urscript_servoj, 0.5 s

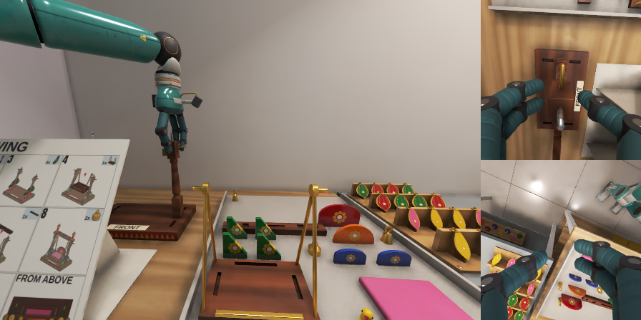R joints 4 146 -4 104 -35 70 55, 363 -407 328, 1 1 -100, -65 76 0, 29, tips 0 -24 145, 12 23 146, -12 23 147. L joints 94 65 -72 71 -83 95 -138, 561 328 235, 1 1 -100, -97 -24 -1, 38, tips 0 28 145, 12 -27 146, -12 -27 146. Torso joints 477. Base. Head 17 11. Camera 197 27 286, 94 28 -20, 29 -96 0
servoj([0.0781, 2.5541, -0.0705, 1.8121, -0.6047, 1.2260, 0.9659]) # right
rq_move(196) # right
set_thumb([0.000, -0.024, 0.145]) # right
set_index([0.012, 0.023, 0.146]) # right
set_middle([-0.012, 0.023, 0.147]) # right
servoj([1.6453, 1.1262, -1.2559, 1.2415, -1.4534, 1.6547, -2.4172]) # left
rq_move(179) # left
set_thumb([0.000, 0.028, 0.145]) # left
set_index([0.012, -0.027, 0.146]) # left
set_middle([-0.012, -0.027, 0.146]) # left
set_torso([0.477])
set_base([0.000, 0.000, 0.0000])
set_head([0.2929, 0.2002])

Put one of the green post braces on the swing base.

rq_move(195) # right
set_thumb([0.000, -0.024, 0.146]) # right
servoj([1.6754, 1.1257, -1.2484, 1.2230, -1.4457, 1.6906, -2.4246]) # left
rq_move(178) # left
set_thumb([0.000, 0.028, 0.146]) # left
set_base([0.000, 0.000, 0.0001])
